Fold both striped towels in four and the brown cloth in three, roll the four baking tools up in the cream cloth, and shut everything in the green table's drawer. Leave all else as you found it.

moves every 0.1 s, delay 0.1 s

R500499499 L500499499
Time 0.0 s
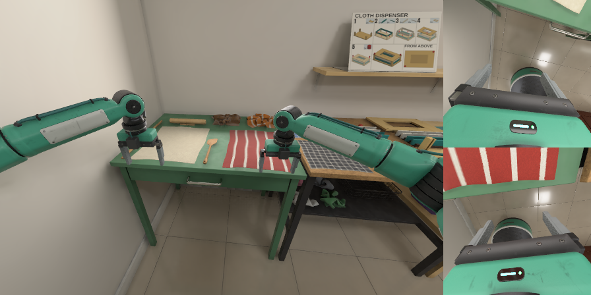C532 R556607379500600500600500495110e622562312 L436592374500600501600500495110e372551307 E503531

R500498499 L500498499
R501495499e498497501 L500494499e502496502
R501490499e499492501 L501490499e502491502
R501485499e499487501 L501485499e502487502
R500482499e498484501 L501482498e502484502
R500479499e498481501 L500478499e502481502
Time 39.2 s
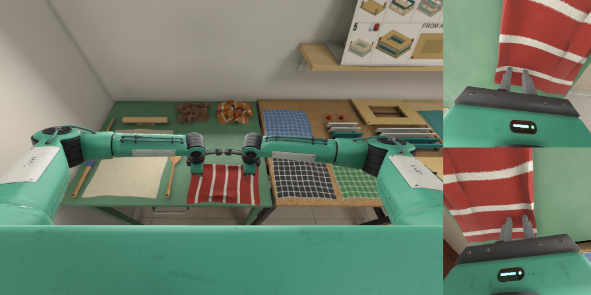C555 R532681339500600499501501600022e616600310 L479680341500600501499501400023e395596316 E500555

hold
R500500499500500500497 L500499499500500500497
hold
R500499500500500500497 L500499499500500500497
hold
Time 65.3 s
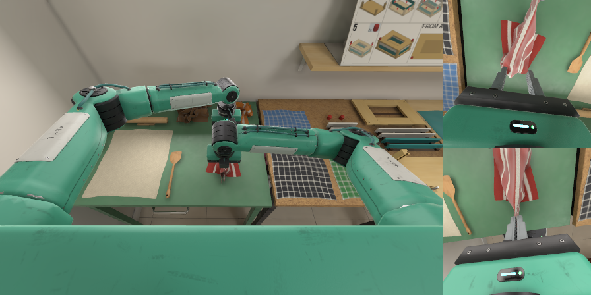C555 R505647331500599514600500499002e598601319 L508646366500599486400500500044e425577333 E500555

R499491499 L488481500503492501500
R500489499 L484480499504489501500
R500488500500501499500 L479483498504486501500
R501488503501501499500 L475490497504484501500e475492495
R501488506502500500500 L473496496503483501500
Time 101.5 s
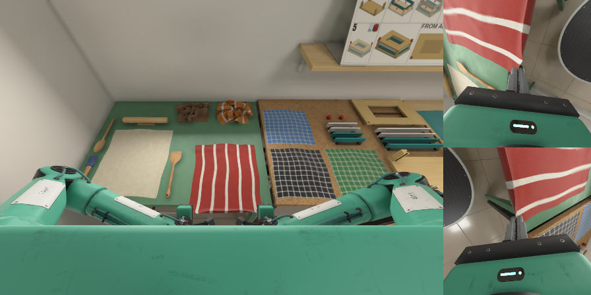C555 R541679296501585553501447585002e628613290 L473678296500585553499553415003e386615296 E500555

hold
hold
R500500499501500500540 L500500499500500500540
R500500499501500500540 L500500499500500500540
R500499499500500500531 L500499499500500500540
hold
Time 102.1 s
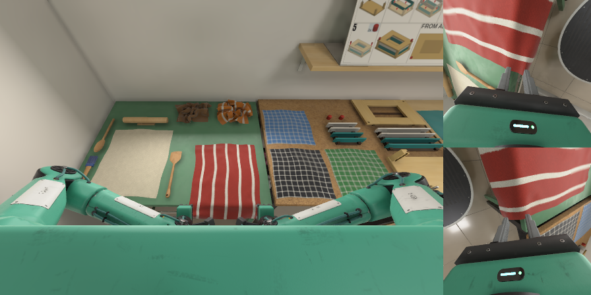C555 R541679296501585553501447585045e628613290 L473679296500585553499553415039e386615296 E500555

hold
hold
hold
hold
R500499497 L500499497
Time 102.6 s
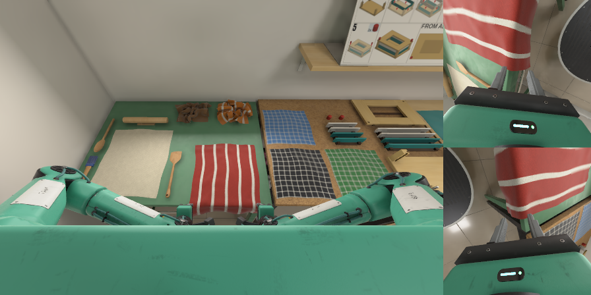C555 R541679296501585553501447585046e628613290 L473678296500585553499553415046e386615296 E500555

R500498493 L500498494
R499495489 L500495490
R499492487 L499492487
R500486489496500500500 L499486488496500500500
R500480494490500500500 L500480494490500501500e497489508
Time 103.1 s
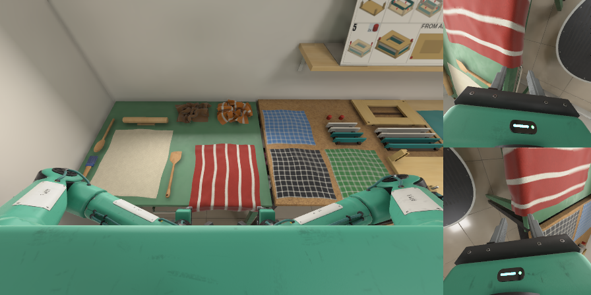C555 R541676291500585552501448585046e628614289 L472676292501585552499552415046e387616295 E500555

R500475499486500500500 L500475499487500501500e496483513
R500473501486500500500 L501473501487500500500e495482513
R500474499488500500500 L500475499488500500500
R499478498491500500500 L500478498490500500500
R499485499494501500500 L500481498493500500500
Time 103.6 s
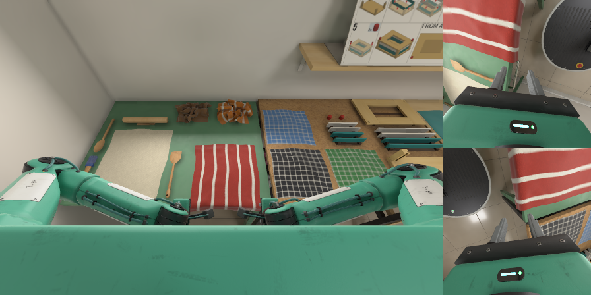C555 R541663290500595532501468595046e631607293 L472663291500595532499532405046e384609300 E500555

L500486500495500500500
L500491500497500500500
hold
hold
R500499499
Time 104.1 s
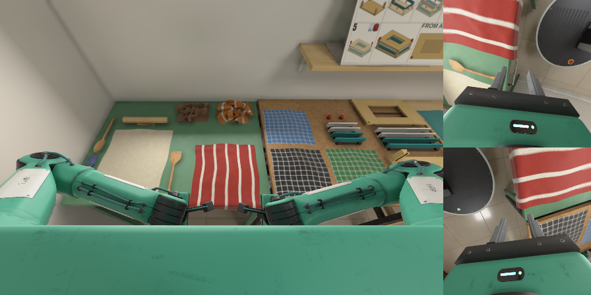C555 R541661291501596529501471596046e631605295 L472658291500597526499526403046e383605302 E500555

hold
hold
hold
hold
hold
L498499502500497500495
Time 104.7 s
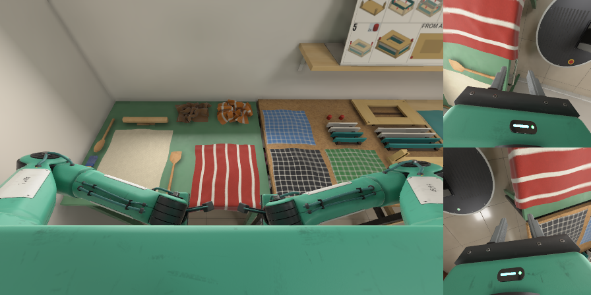C555 R541661291501596529501471596046e631605295 L472658291500597526499526403046e384605302 E500555

L495498506499494499500
L493498510499492498500
L490498514499490498500
L488497517498487497500
L487497520498484497500
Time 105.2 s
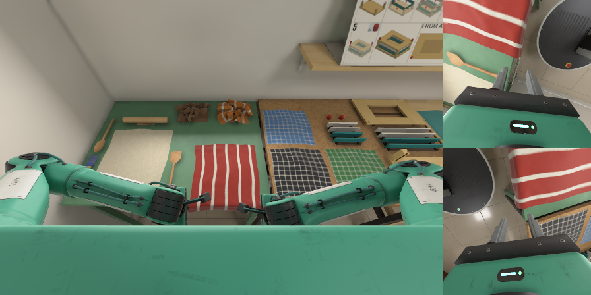C555 R541661291501596529501471596046e631605295 L470658295499597524510524404041e379603300 E500555

L487497521498483497500
L487498520497483497500
L487498519497483496500e486487492
L488499519498484496500
L488499520498484497500
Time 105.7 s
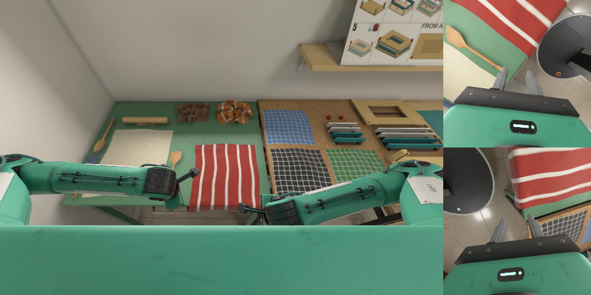C555 R541661291501596529501471596046e631605295 L463657306499598519540518410041e371598295 E500555

L489499519498483497500
L490499518498483497500
L490500518498484497500
L490500519498484497500
L490500519498483498500
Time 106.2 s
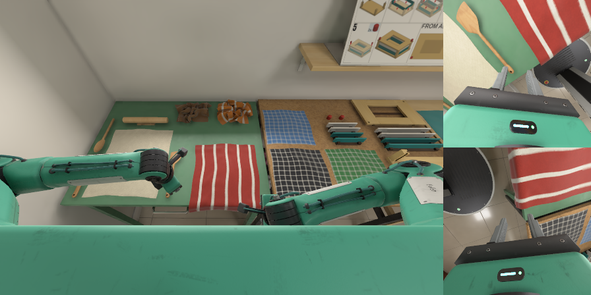C555 R541661291501596529501471596046e631605295 L457657318500599514568510428041e366594291 E500555

L490501519497483499500
L490502521497483499500
L490504521498483499500
L490506521498483499500
L491507521498484499500
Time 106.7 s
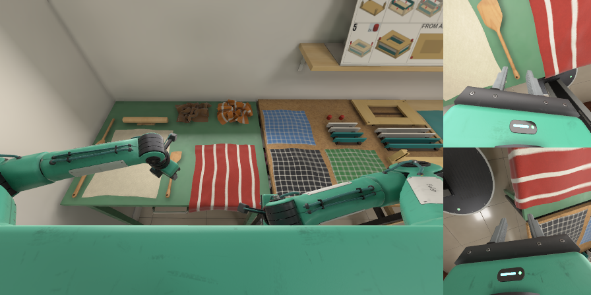C555 R541661291501596529501471596046e631605295 L451658329499600509588505452041e366594290 E500555

L491508520497484499500
L492510517497483499500
L493512515497483499500e504503504
L494513512498483499500
L496513509498484499500
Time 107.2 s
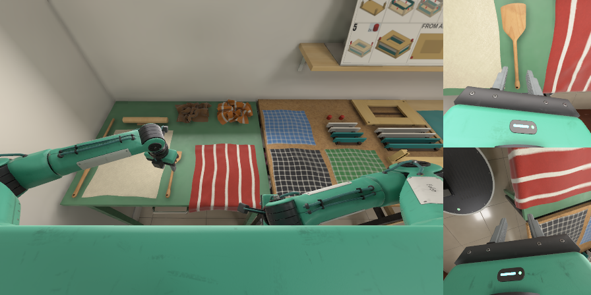C555 R541661291501596529501471596046e631605295 L447663338499600503598502478041e367596291 E500555

L498516505498487500500
L499516502499490500500
L500515500
L500514499
L500508499500500500500
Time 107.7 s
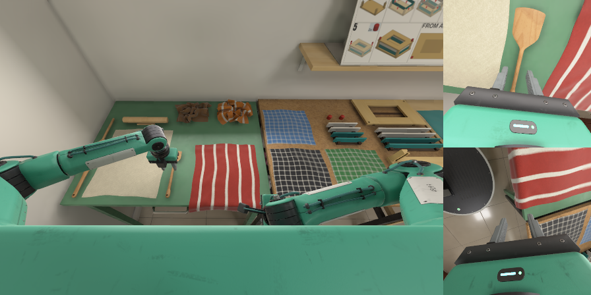C555 R541661291501596529501471596046e631605295 L446672341500600500600500499041e370600291 E500555

L500502499
hold
hold
L501501499
L501503499
L501506499
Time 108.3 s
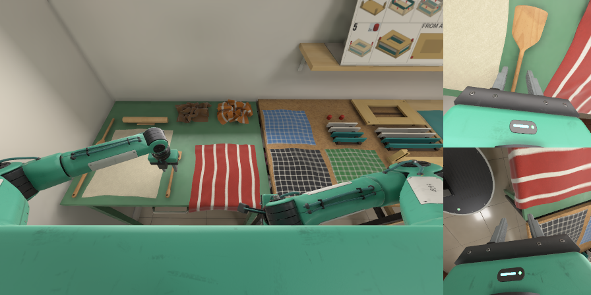C555 R541661291501596529501471596046e631605295 L446674341500600500600500499041e370601291 E500555

L501508499
L501508499
L501508499501500499500
L502506500
L501504499
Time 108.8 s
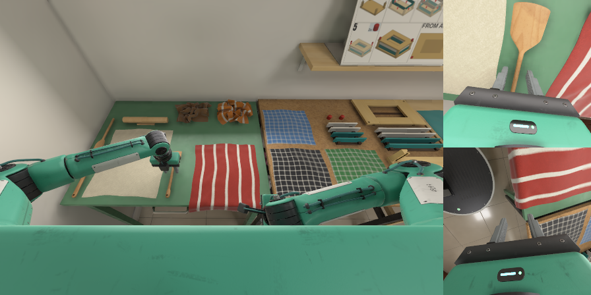C555 R541661291501596529501471596046e631605295 L446678341500600500600500499041e371603290 E500555

L501502499
hold
hold
hold
L500499499500500500493
hold
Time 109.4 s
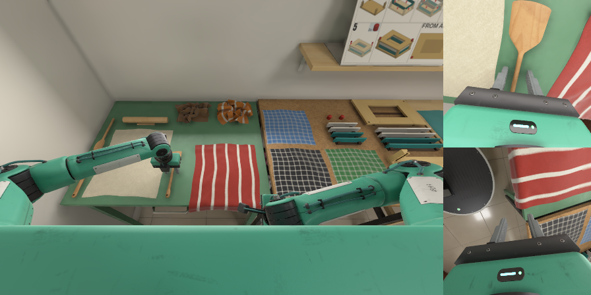C555 R541661291501596529501471596046e631605295 L447680341501600500600499499041e371603290 E500555

L500499499500500500493
L500499499500500500493
L500499499500500500493
L500499500500500500493
L500499500500500500493
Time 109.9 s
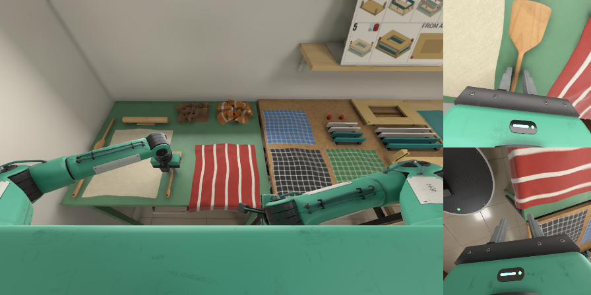C555 R541661291501596529501471596046e631605295 L447680341501600500600499499024e371603290 E500555

L501499499500500500493
L501499499500500500493
L500499499500500500495
hold
hold
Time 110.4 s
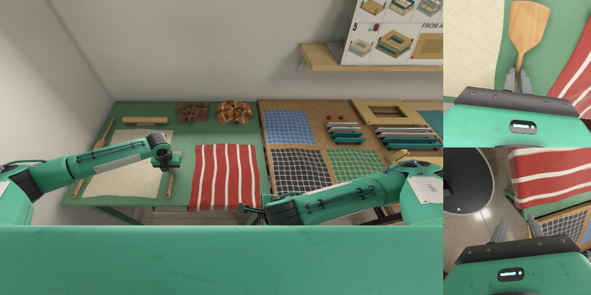C555 R541661291501596529501471596046e631605295 L447680342501600500600499499010e371603290 E500555

L500499499500500500497
L500499499500500500497
L500499499500500500497
L500499499501500500497
L501499499501500500497
L501500499500500500497
L500500499500500500497
L500499499500500500497
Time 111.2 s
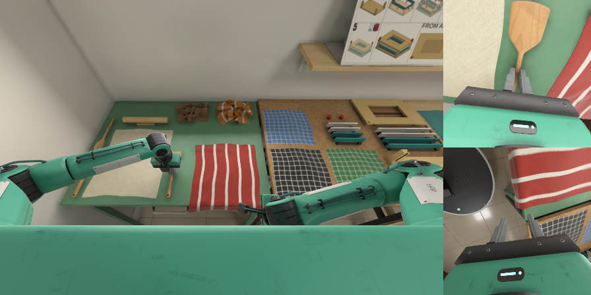C555 R541661291501596529501471596046e631605295 L447680341501600500600499499010e371603290 E500555

L500499499500500500497
L500499500500500500497
L500499500500500500497
L500496500500501501497
L500491500500502501497
L500484501500503500500
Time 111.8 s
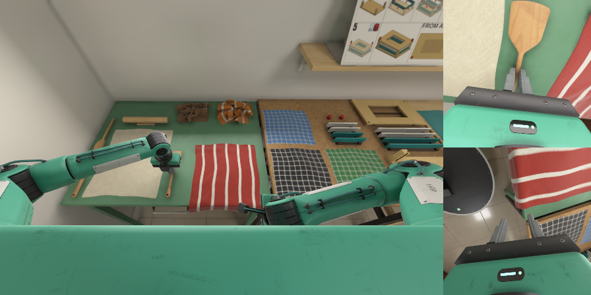C555 R541661291501596529501471596046e631605295 L447679342500600500600500498010e371603291 E500555

L500477503500504500500
L498477506500508500500
L495484508500513501500e498487507
L491490510500517500500
L487493511500518500497
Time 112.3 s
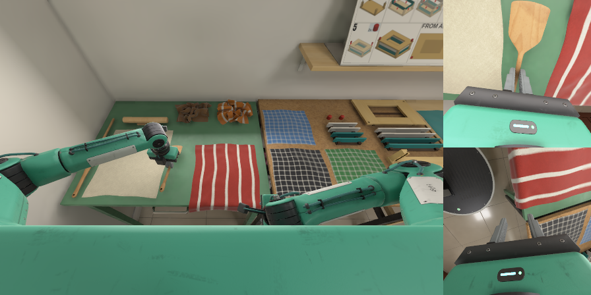C555 R541661291501596529501471596046e631605294 L444670346500600500598500479010e369597293 E500555

L483494511500517500497
L480494512500517500497
L477495513500517500500
L475496514500518500497
L475496514501518500497
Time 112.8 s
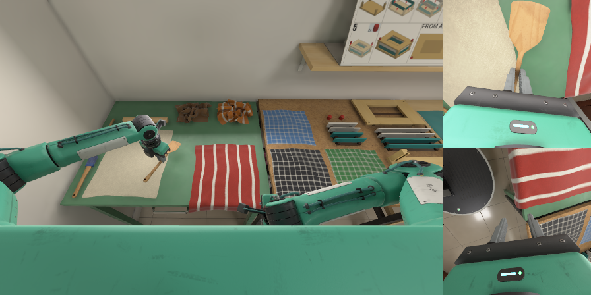C555 R541661291501596529501471596046e631605294 L433667353500600500586500449010e366592292 E500555

L474497514501517500497
L475498514500517500500
L476498515500517500497
L476498515500517500497
L475499516500517500497
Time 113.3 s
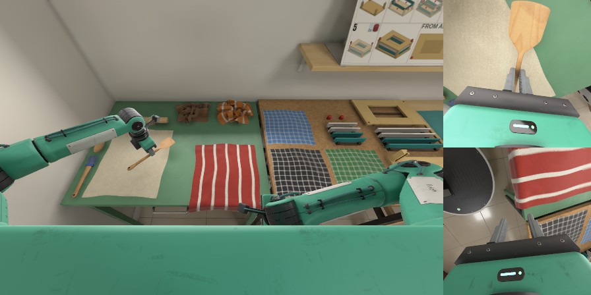C555 R541661291501596529501471596046e631605294 L420667361500600500565500424010e363588290 E500555

L474500518501518500497
L473501519501518500497e501494505
L472502520501517500497
L471502521500517500497
L472504519500518500500
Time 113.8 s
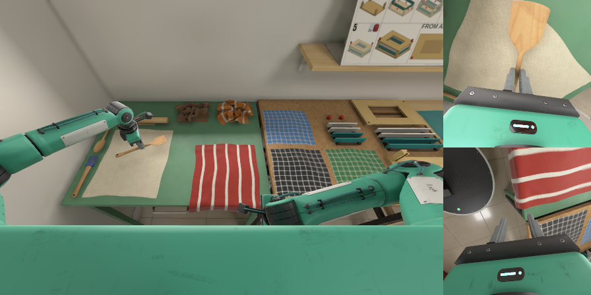C555 R541661291501596529501471596046e631605294 L407668370500600500541500409010e363586291 E500555

L476505517501518500497
L479506515501518501497
L484507511500517501497
L490510507500515500497
L496515503501512500497
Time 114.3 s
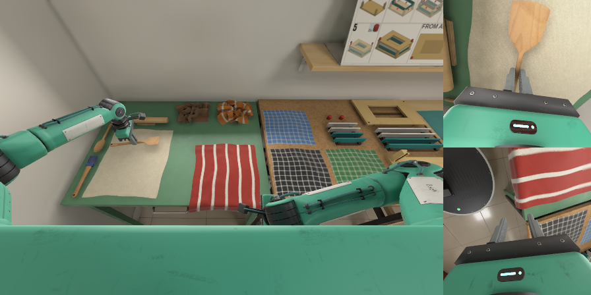C555 R541661291501596529501471596046e631605294 L395672379500600500509500400010e366587295 E500555

L499516500501508500497
L500515498
L500510499500502500497
L501504499
hold
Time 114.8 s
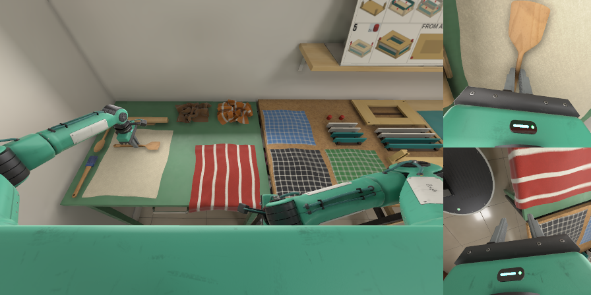C555 R541661290501596529501471596046e631605294 L395680379500600500499500400010e368590296 E500555

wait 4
L501498499
hold
hold
hold
L500499499500500500536
hold
hold
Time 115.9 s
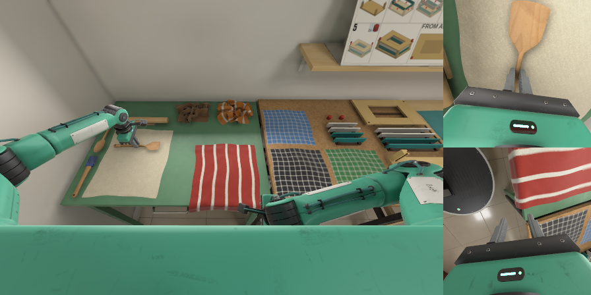C555 R541661290501596529501471596046e631605294 L395679379500600500499500400013e368590296 E500555

hold
hold
hold
R500499500 L501494499
R500499501 L501487499500499501500
R501500504 L500479500500497501500
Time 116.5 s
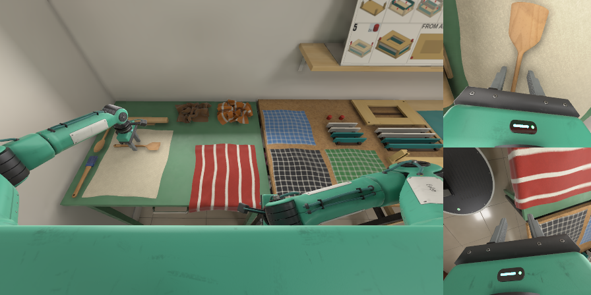C555 R541661291501596529501471596046e631605294 L395678379500600500499500400046e368590296 E500555

R501500506 L501473500500496500500e495487501
R500500507499504501500 L505473499500492500500
R498500507498509502500e498499503 L511479499500488500500
R495499506498512503500e496502503 L521486499500485500500
R493499505498513503500e494505503 L531488499500483500500
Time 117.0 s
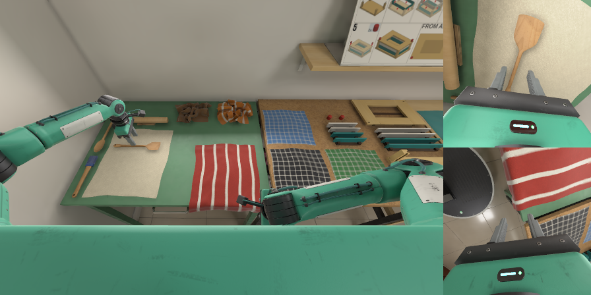C555 R540661295501596527510473596046e631604295 L398667379500600500514500401046e365585295 E500555

R492500504497513503500e492507502 L541489499500483500500
R491501504497513503500e491508502 L546491499499484500500
R489500503498513504500e490509502 L550492499500484500500
R488500503498512503500 L550493498500485500500
R488500503498511503500 L551494498500485500500
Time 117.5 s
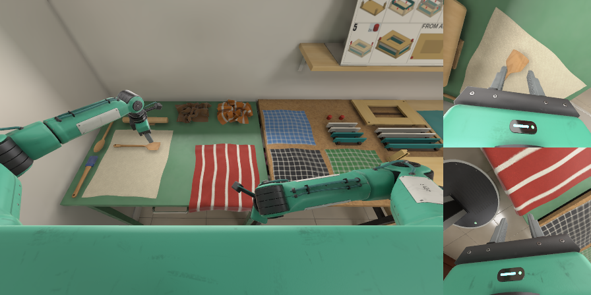C555 R534661297501598522536479591046e625609297 L423662379500600500545500411046e372587302 E500555

R488500503498511503500 L551495499500485500500
R489500503498512503500 L551496499500485500500
R488500503498513503500 L550497498500485500500e528507520
R488500504498514503500 L549498498500484500500e528506519
R489501504498514503500 L545499499500484500500
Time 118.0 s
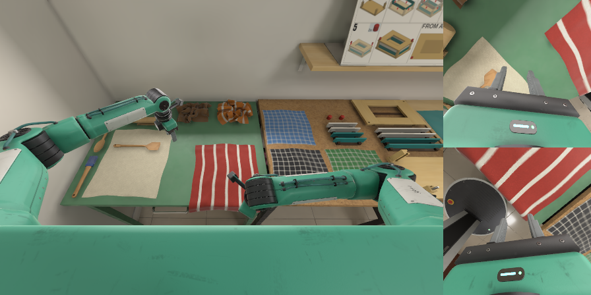C555 R528662299501598518555485582046e621614297 L447661378500600500566500425046e383591310 E500555

R489501504498515502500 L544500499500484500500
R489500505498516502500 L543501499500485500500
R488500505498516502500 L543502498500485500500
R489501506498517502500 L543503498500485500500
R489501505498517502500 L543505499501485500500e534508512
